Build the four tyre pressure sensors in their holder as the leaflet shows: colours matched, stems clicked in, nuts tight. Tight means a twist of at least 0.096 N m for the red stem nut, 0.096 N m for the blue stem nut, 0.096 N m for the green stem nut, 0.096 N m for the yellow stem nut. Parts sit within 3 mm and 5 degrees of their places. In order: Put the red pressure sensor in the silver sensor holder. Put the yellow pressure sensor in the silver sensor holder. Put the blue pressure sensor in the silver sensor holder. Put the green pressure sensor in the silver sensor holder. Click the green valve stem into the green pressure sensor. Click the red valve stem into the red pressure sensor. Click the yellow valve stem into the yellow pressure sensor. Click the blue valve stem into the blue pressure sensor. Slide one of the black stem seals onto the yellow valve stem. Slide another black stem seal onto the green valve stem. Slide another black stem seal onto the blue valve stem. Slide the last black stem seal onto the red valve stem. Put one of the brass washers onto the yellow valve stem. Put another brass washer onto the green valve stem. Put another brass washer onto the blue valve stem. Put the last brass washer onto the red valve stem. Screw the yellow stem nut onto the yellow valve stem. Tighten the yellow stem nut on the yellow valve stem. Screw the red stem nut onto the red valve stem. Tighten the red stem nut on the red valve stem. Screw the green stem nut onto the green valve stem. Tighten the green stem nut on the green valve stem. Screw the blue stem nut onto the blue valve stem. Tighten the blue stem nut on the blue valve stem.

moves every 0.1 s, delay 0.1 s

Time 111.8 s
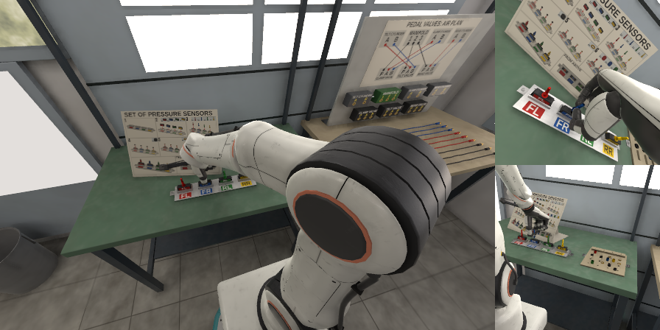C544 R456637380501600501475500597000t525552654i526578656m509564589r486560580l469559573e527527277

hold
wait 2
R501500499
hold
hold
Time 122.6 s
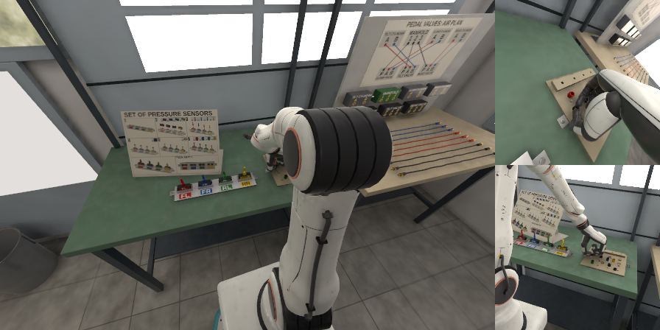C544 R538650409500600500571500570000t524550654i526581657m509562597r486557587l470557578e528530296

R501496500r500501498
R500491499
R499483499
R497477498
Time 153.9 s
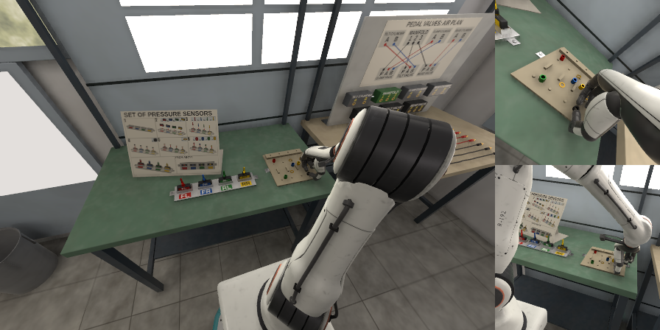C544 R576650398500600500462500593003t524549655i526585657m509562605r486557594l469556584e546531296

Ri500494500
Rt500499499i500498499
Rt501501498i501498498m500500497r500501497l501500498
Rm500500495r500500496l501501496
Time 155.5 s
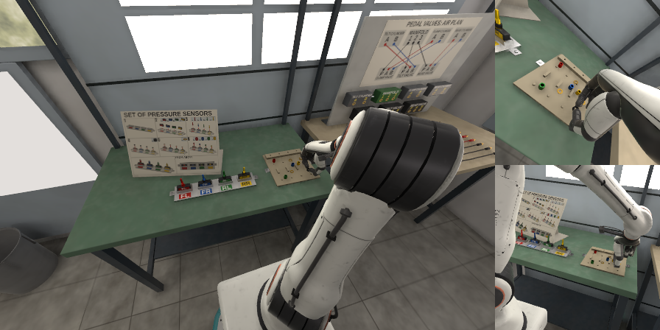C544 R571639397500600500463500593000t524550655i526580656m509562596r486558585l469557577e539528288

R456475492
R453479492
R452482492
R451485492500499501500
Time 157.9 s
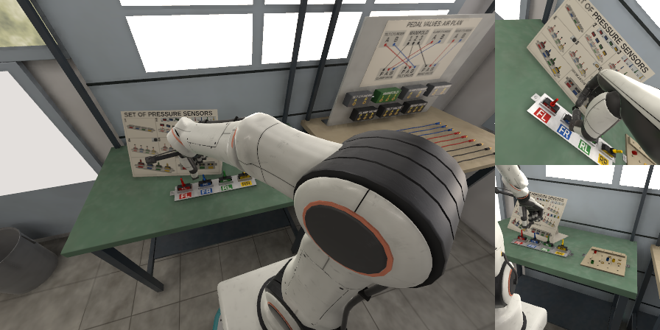C544 R443627376501600500462500592000t524550655i526580656m509562596r486558585l469557577e526527278

R477506496
R489503498
hold
hold
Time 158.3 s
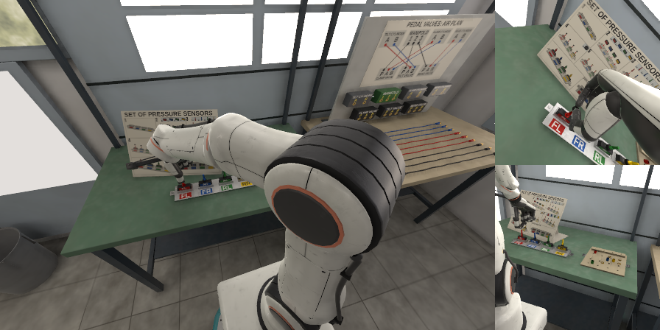C544 R434629374501600501462500592000t524550655i526580656m509562596r486558585l469557577e522527281

hold
hold
hold
R502499500
R503499500
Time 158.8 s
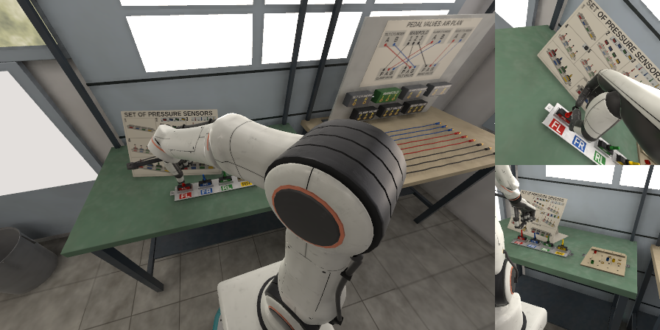C544 R434629374500600500462500592000t524550655i526580656m509562596r486558585l469557577e523527281

hold
hold
hold
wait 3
R501500501497500498500
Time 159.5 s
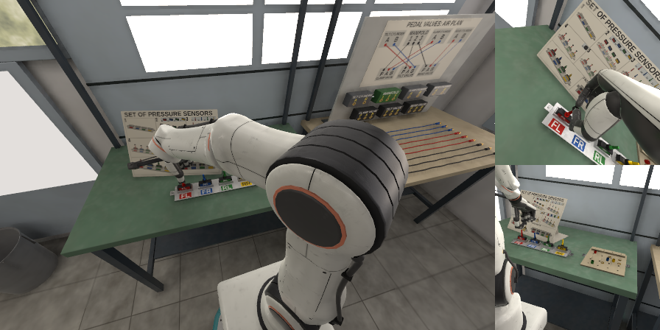C544 R434629374500600500462500592000t524550655i526580656m509562596r486558585l469557577e523527281

R501501501493500496500
R501504502491500495500
R501508502491500495500
R501516500
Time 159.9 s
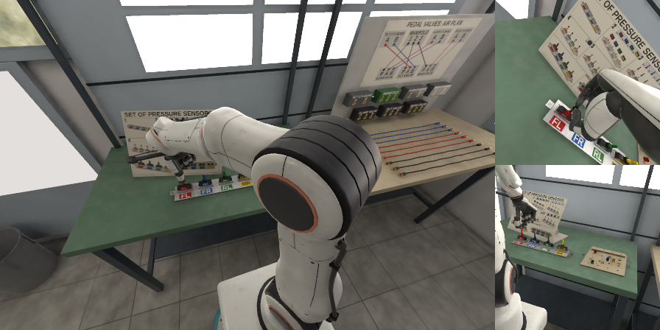C544 R435631375507599489462513592000t524550655i526580656m509562596r486558585l469557577e518528286

R501522499
R501522499
R501518500i500498500
R502510499t500501500i500499500
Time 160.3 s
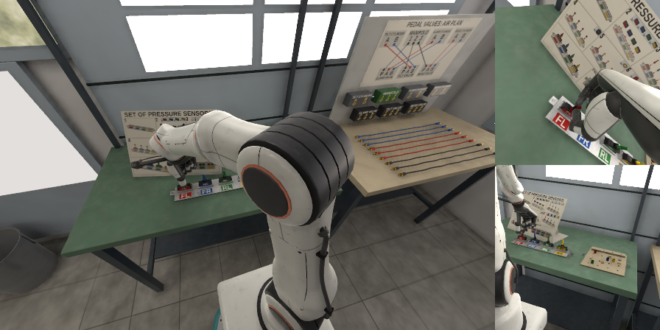C544 R435640374508599487462515591000t524550655i526580657m509562596r486558585l469557577e515529289

R502503499t500499500i500501500
Rt500498500
Rt500498500i500502500
R501499500t500497500i500503500
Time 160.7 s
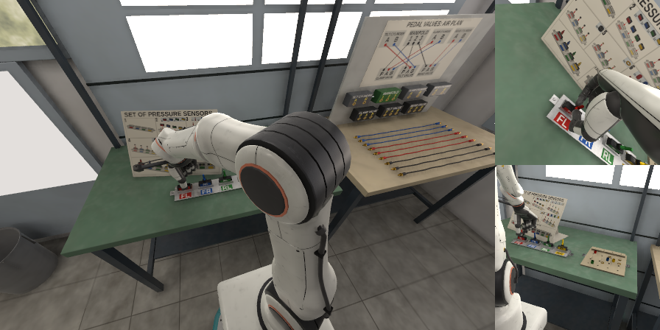C544 R435641374507599488462514592002t524549655i526581657m509562596r486558585l469557577e515529289

Rt500495500i499507500m500500502r500500501l500500501
Rm500499504r500500503l500500502
Rt500498500m500500507l500500504
Rm500500507r500500503
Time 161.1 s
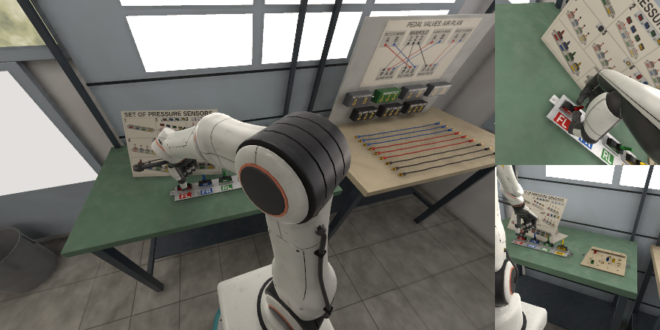C544 R435641374507599488462514592009t524544655i525588657m509561600r486558587l469557579e515529289

Rm500500503r500500503
Rm500500503r500500503l501500502
Rr500500503l501500502
Rr500500503
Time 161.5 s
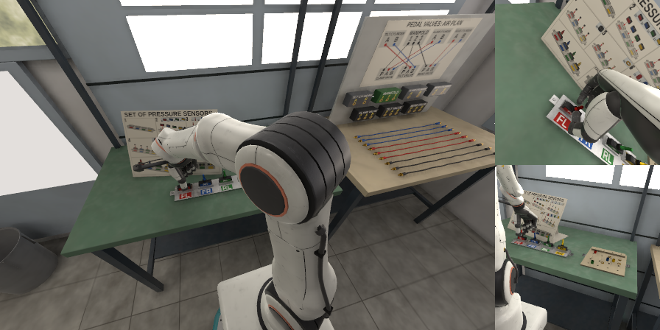C544 R435641374507599488462514592009t524544655i525588657m509561604r486558591l469557582e515529289

Rl501499502
R501498500r500499502
R501490500
R502480500l500499501
R507469500
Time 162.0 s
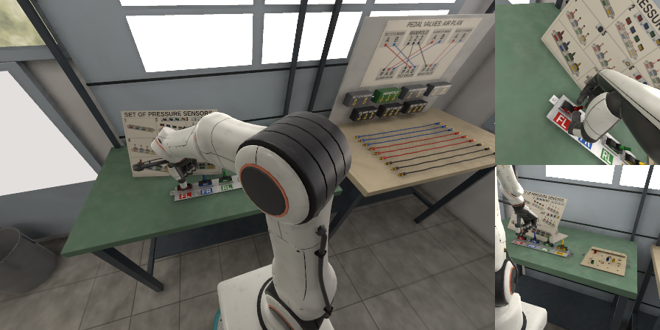C544 R435639374507599488462514592009t524544655i525588657m509561605r486557593l470556584e516529288

R514465502
R529470506501501501500l501500500
R543480509
R549488510501501501500
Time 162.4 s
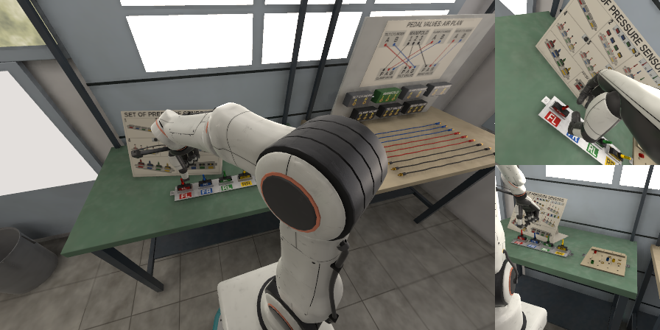C544 R444626377506599489463512592009t524545655i525588657m509561605r486557594l470555585e524527281

R551492511
R551495511501501500500
R551496511502501500500
R551499511502501500500
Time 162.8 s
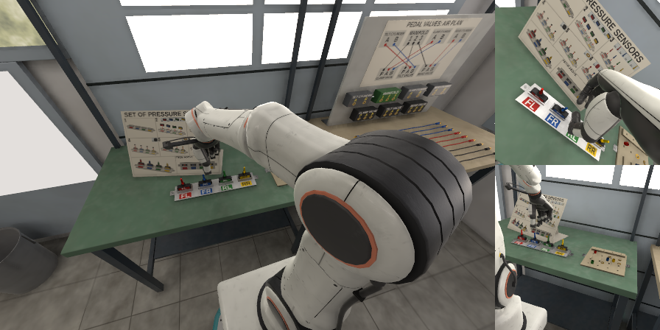C544 R465623381504599490464510593009t524544655i525588657m509561605r486557594l470555584e531527273

R552501511502501500500
R552503511
R551505511502501499500
R550507511502501499500
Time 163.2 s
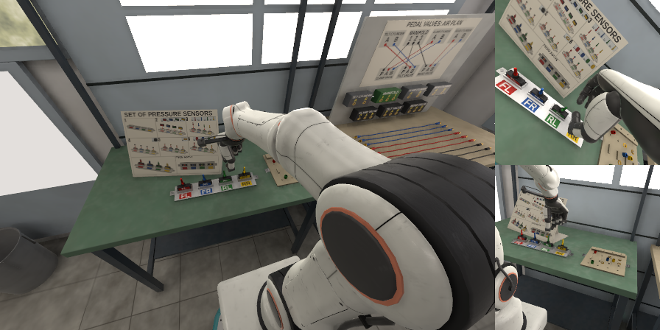C544 R487624386503600493464508593009t524545655i525588657m509561605r486557594l470555584e532527268

R550508511502501500500
R550509511502501500500
R549510510502501500500
R549512510502502499500
